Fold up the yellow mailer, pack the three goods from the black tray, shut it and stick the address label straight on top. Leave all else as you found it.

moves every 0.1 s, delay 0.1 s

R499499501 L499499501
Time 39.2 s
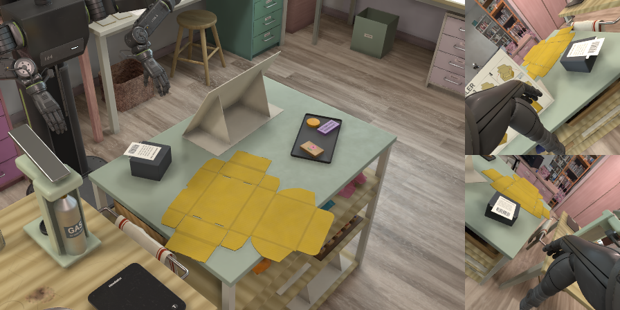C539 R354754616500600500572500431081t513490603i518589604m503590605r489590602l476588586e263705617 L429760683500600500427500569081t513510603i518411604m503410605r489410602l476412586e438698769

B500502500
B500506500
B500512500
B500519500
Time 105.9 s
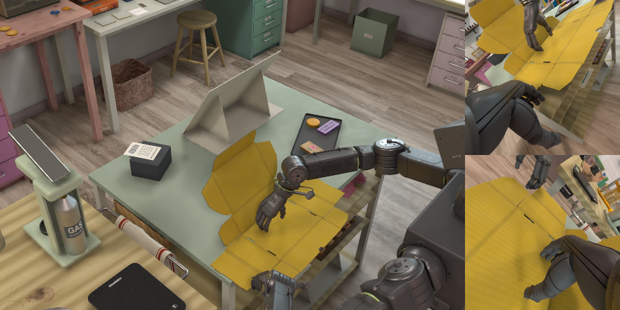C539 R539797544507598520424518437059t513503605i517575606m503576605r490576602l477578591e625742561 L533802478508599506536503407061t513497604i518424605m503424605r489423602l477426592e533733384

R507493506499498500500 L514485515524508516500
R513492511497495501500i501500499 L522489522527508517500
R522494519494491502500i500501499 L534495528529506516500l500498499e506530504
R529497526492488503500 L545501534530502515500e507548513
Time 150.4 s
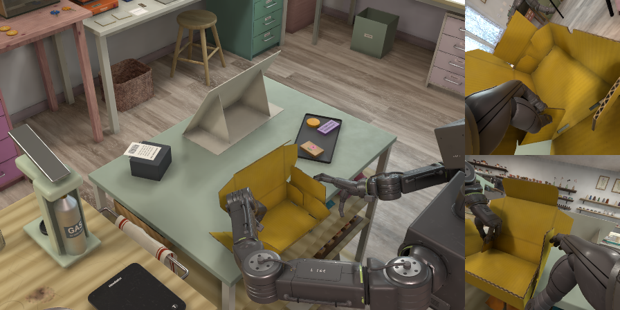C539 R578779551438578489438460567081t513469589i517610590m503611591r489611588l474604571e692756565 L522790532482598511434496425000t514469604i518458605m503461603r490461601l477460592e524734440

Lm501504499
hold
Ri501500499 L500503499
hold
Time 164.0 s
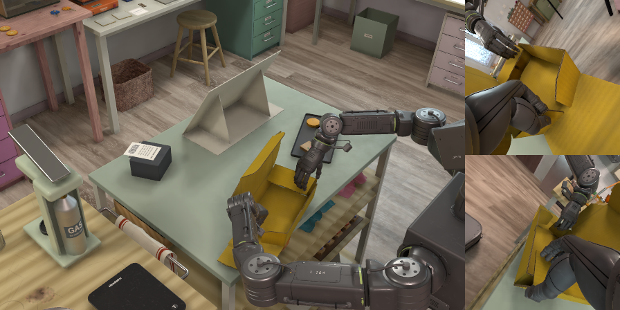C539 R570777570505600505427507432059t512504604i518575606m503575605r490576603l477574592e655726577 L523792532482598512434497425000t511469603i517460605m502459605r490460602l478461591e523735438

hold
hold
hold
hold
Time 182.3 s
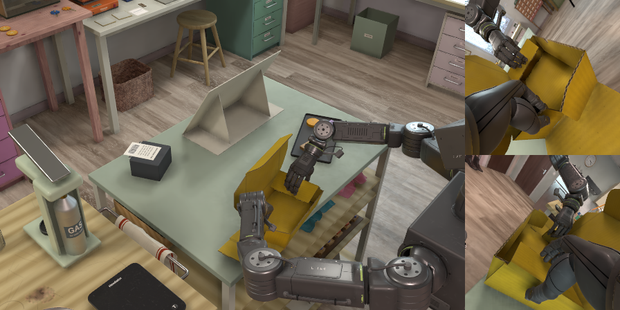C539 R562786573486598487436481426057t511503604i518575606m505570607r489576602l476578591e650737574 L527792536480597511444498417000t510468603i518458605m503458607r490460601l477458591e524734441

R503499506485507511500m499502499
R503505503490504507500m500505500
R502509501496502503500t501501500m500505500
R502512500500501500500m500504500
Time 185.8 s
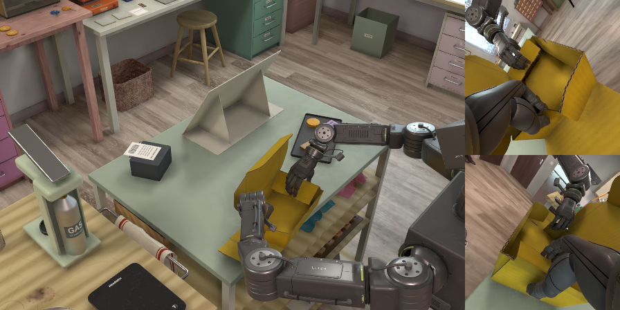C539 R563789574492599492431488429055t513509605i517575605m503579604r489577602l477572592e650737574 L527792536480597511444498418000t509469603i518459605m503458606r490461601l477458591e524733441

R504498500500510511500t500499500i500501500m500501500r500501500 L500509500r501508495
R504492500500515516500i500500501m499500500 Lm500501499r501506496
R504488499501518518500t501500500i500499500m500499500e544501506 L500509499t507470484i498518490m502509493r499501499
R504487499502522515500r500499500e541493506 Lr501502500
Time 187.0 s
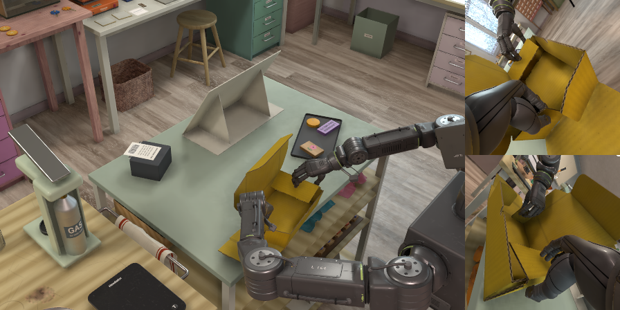C539 R566785574465592514408469477056t512505605i518574605m504574605r489574602l477575592e675733577 L527792536480597511444498417000t511468603i518458605m504459605r490461602l477458591e524733441

R509495502500530504500
R507496503499526503500t501501500
R505498503497519502500
R502500503496511500500
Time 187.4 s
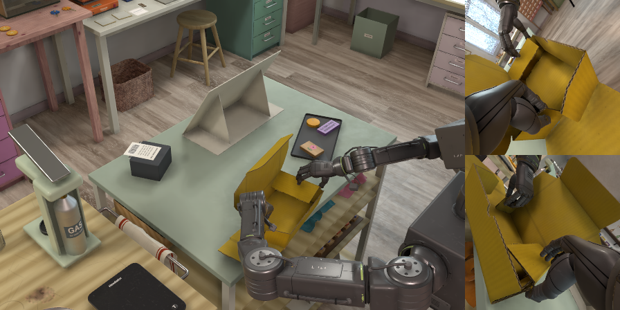C539 R569784574468591525406465505056t512505605i518574605m504574605r489574602l477575592e679742574 L527792536480597511444498417000t511468603i518458605m504459605r490461602l477458591e524734441

R501502502496506499500
R500503501497503498500
R500503500498501497500
R500503500
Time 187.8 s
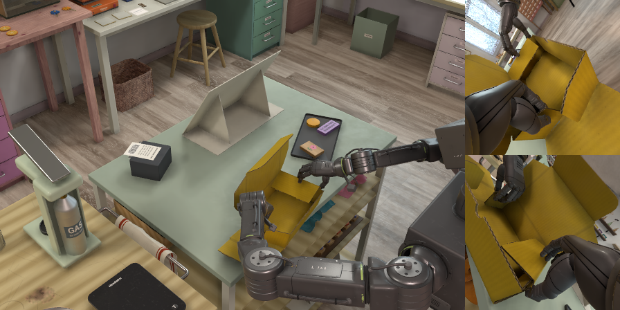C539 R570784575470592524407466516056t512505604i518574605m504574605r489574602l477575592e679744574 L527792536480597511444498417000t511468603i518458605m504459605r490461602l477458591e524734441

hold
Rt501499500
hold
Rm499498501
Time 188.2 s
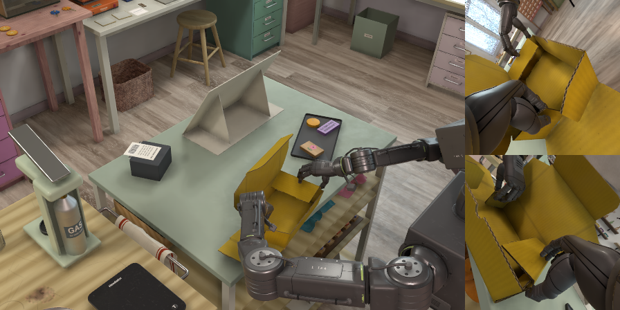C539 R570784575471593523407467516056t512505604i518574605m504575605r489574602l477575592e678743574 L527792536480597511444498417000t511468603i518458605m504459605r490461602l477458591e524734442

hold
hold
R500504501497501498500m500498501
R501505502494502498500
R501505502494503498500t501500500
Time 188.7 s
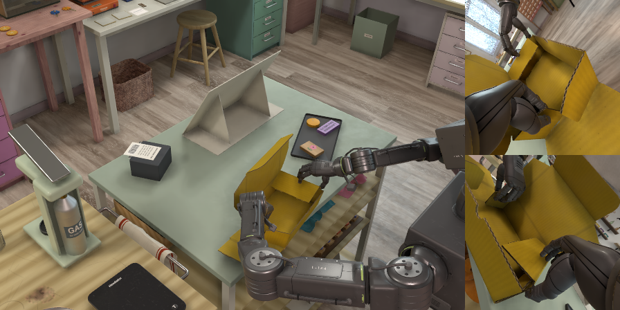C539 R570784575471593523407467516057t512505604i518574605m503574605r489574602l477575592e678743574 L527792536480597511444498417000t511468603i518458605m504459605r490460602l477458591e524734442

R501506502495502498500m500497501
hold
Rt502501500
Rm499496501
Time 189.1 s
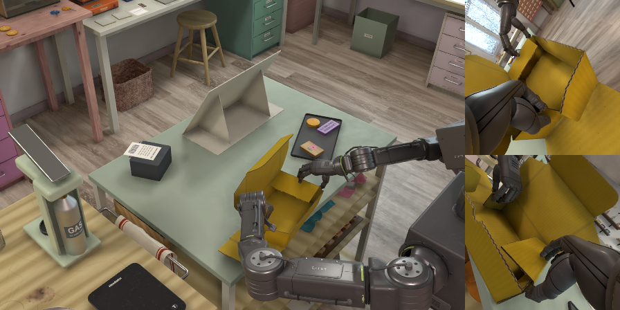C539 R570783575472594519407468519057t512505604i518574605m504575605r489574602l477575592e678743574 L527792536480597511444498417000t511468603i518459605m504459605r490460602l477458591e524734442

Rm499495501
Rt502499500i500502500m499497501r500502500l500502499
R501507501t502492500i500507500m499503501r500508500l500507497
R503507501498499497500t503485499i500511500m499510501r500513500l501507497
R504507501t503481497i500513499m499516501r500514500l500511495
R504505500498500497500t501487497m500513500
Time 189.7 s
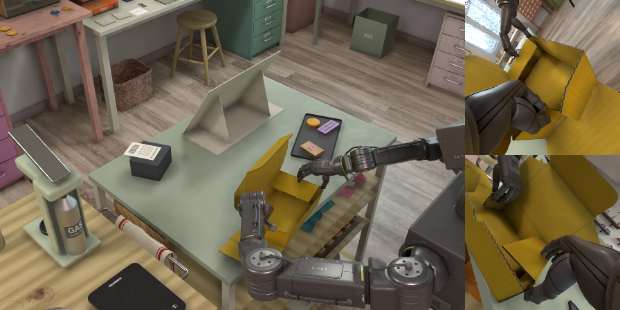C539 R571784575472594519407468520070t513498604i518580605m503580605r489581602l477579590e679743574 L527792536480597511444498417000t511468603i518458605m504459605r490461602l477458591e524734442

R503503499498501496500t499497499m500509500l499506497
R503501498498503496500t498502501l499503498
R503501497498503496500m500502500
R503501497499504497500m500499500
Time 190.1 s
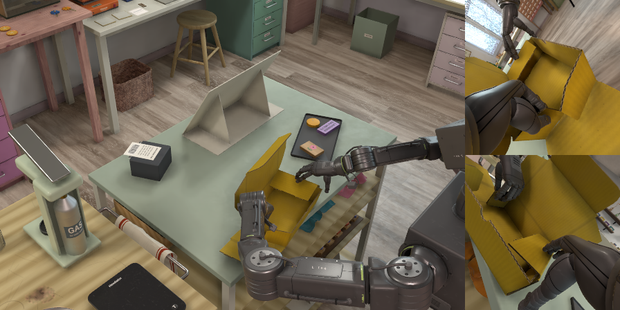C539 R572785575475595517406472521081t513487602i518589604m503595605r489590602l477587586e679742574 L528792536480597511444498417000t511468603i518458605m504459605r490461602l477458591e524734442

R503501498499504497500m500497500
R503501498499503497500m500495500
R503501498499503497500m500493501
R503501498499503497500m500492501
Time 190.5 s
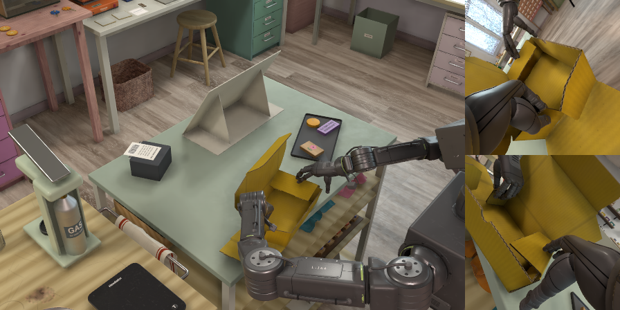C539 R573785574478596517406475525081t513489603i518590604m503597604r489590602l477585587e678742574 L528792536480597511444498417000t511468603i518458605m504459605r490461602l477458591e524734441

R501501497499506498500m500491502
R499502496499509499500m500489502
R497503495500514499500m500488502
R496503493500518499500m500487502
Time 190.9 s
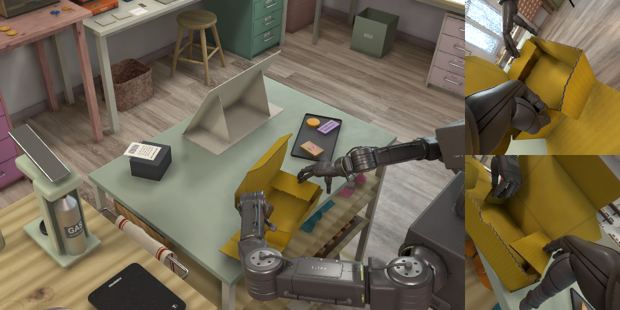C539 R574785573481597517407476529081t513489603i518590604m503596604r489590602l477585587e678743574 L528792536480597511444498418000t511468603i518458605m504459605r490460602l477458591e524734442

R495503493500520500500m500486503
R496503493500519500500m499486503
R497503496500514500500m499485503
Re489505498
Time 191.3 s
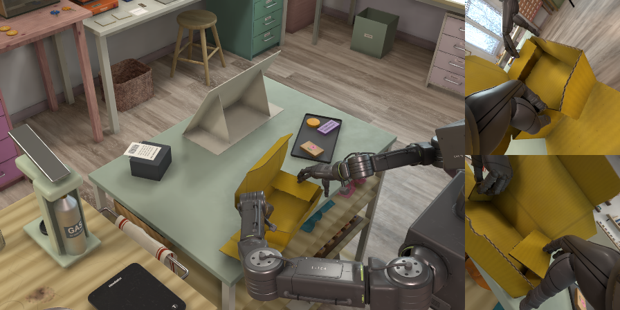C539 R572785571483596521415475546081t513489603i518589604m505594604r489590602l477586587e672747573 L528792536480597511443498418000t511468603i518459605m504459605r490460602l477458591e524734442

R500504499m498485502
Rm498485502
hold
Rm498485502
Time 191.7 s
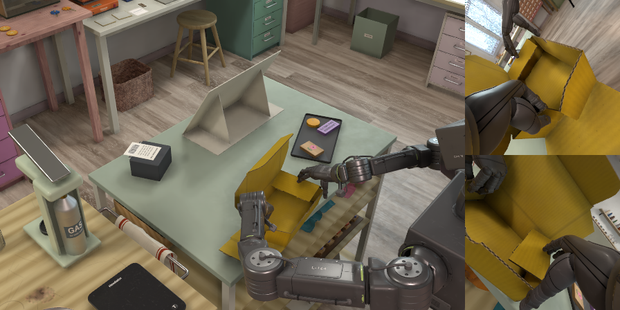C539 R572784570484596523418474551081t513489603i518589604m504591605r489590602l477586587e670748573 L528792536480597511443498418000t511468603i518459605m504459605r490460602l477458591e524734442

Rt500502501i500496501m499488502r500498500l500498501
R500505502499501499500t500505501i500492501m499491501r500495500l500496502
R500505504m500493501r500495500
R499505505499500500500t500506501r500495500
R499505506499500501500t500500501m499493501r500496500
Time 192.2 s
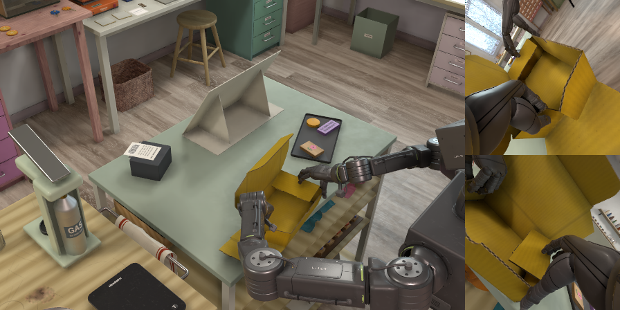C539 R572784571484596523418474551081t513491604i518582605m504591604r489586602l477581589e670748573 L528792536480597511443498418000t511468603i518459605m504459605r490460602l477458591e524734442

R498505506m499493501
R497504505500500501500
R497504503i500499500m500497501r500499500
R498505502t500511502i500494501m500494501
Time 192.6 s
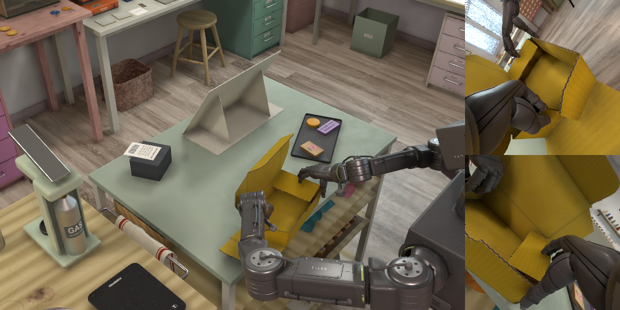C539 R571785572482596523419472551080t513492604i518581605m504588604r489582602l477580590e671749573 L528792536480597511443498418000t511468603i518459605m504459605r490460602l477458591e524734442

Rt500526503i499487501m500490501
Rt501533501i499482500m500487501r500496500l500499500
Rt501524501i499487500m500489502r500494500l500497501
Rt501515499i500492499m500489501r501493500l500496502
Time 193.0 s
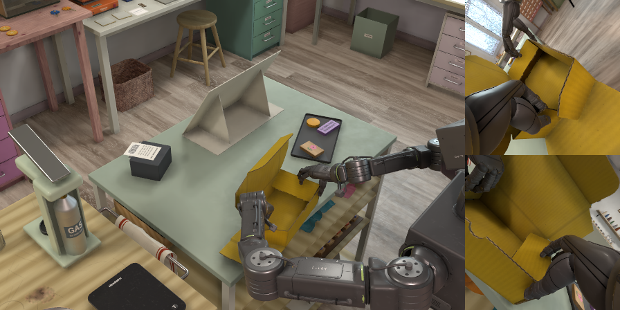C539 R571785572481595524419471551061t512506607i517572606m504586604r489581602l477580590e670749572 L528792536480597511443498418000t511468603i518459605m504459605r490460602l477458591e524734442

Rt501508500i500495500m499491501r501493500l499497501
Rt501501500i500499500m499493501
Rt501498500i500502500m499494501
Rt501497499r500494501l500499500
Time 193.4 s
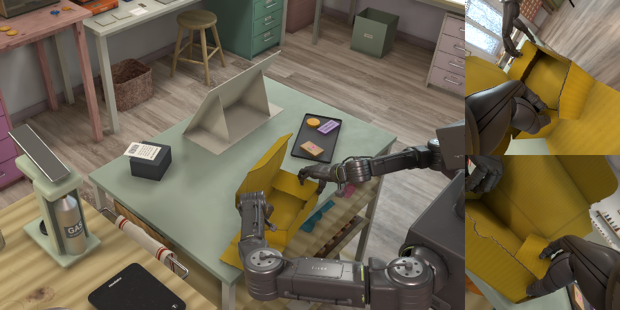C539 R571785572481595524419471550056t511508607i518568606m504584605r489578601l477575592e671749572 L528792536480597511443498418000t511468603i518459605m504459605r490460602l477458591e524734442

Rt501496499i500503500
Rt501495499i500503500m499495501
Rt501496499m499496500
hold
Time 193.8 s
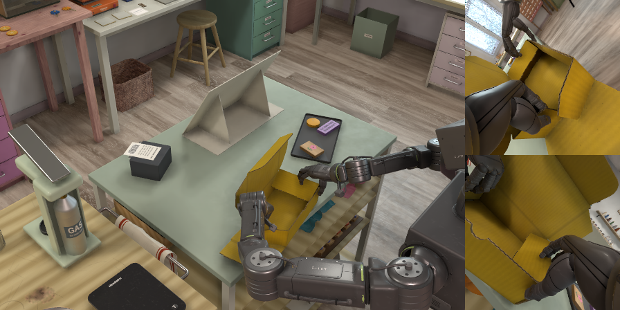C539 R570785572481595524419471551062t512502606i518571606m504584605r489578602l477573592e670749572 L528792536480597511443498418000t511468603i518459605m504459605r490460602l477458591e524734442

Rt501498499
Ri500508500m499497501r501504500l500508497
hold
Rt500498500i500507499l500505498
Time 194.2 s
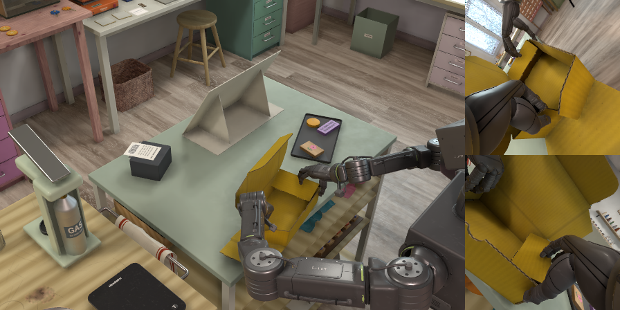C539 R570785572481595524419471551067t513499605i518574606m504583605r489578602l477575591e670749572 L528792536480597511443498418000t511468603i518459605m504459605r490460602l477458591e524734442

Rr500502500e500513494
Re501524489
Rm500495501e501532484
Re501532483
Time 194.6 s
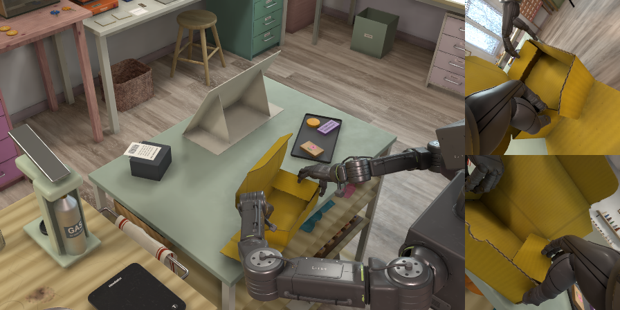C539 R570785572481595524419471551072t512498604i518581605m503584605r490582602l477580589e671752571 L528792536480597511443498418000t511468603i518459605m504459605r490460602l477458591e524734442

Rm500494501
hold
Rm499493501
hold
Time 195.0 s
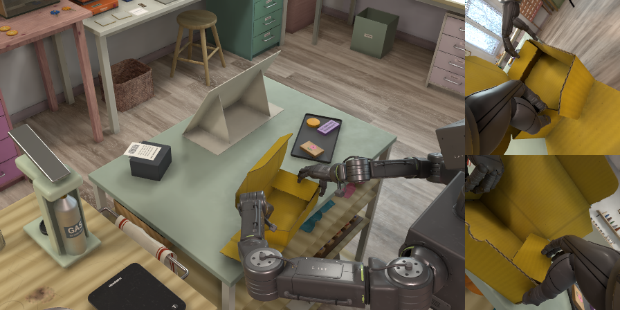C539 R570785572481595524419471551072t512497604i518581605m504584605r490582602l477580589e671759567 L528792536480597511443498418000t511468603i518459605m504459605r490460602l477458591e524734442

Rm499492501
hold
Rm500491501
Rt500498500i500503500m500494501r500502500l500502499
R501505502499500497500
R501505502499499495500t500498500r500502500
R501505502499498494500l500501500
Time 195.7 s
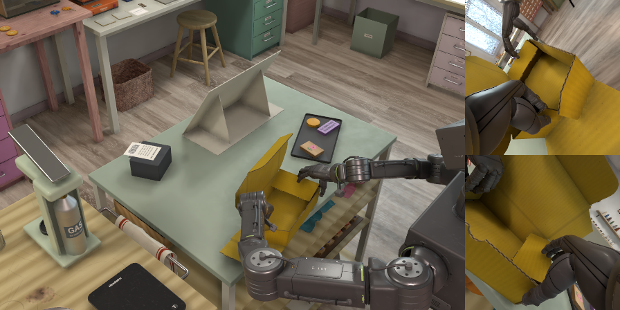C539 R570785572481595524419471551075t512496604i518583605m504584605r490583602l477581589e671759567 L528792536480597511443498418000t511468603i518459605m504459605r490460602l477458591e524734442

R501505502500497493500
R502505503501495493500
R503506505502492493500m499493502l500501500
R503506506503488494500
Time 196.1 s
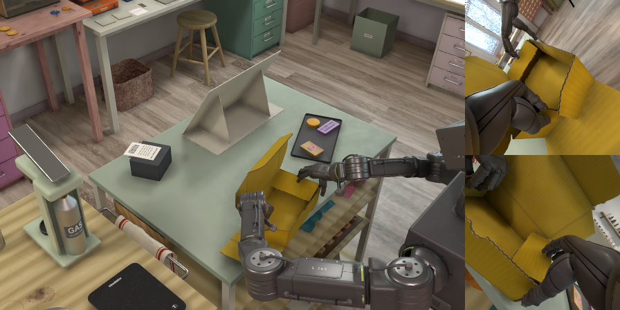C539 R571785572485596525416475548076t512495604i518584605m504584605r490584602l477582589e670758568 L528792536480597511443498418000t511468603i518459605m504459605r490460602l477458591e524734442

R504506507504485494500l500501499
R505507508505483495500
R505507508505483495500
R504507507504487495500
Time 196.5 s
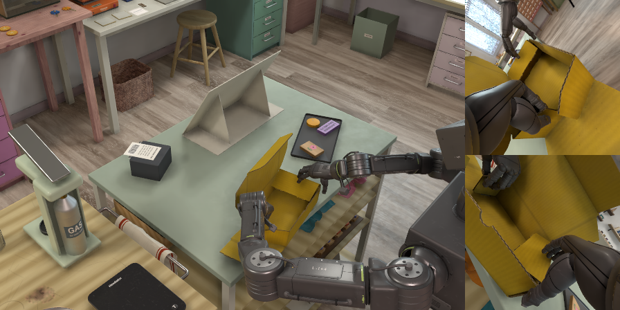C539 R572785574486595528409476533076t512495604i518584605m503583605r490584602l477582589e673755569 L528792536480597511443498418000t511468603i518459605m504459605r490460602l477458591e524734442

R503506506502491496500
hold
hold
Rm501493502
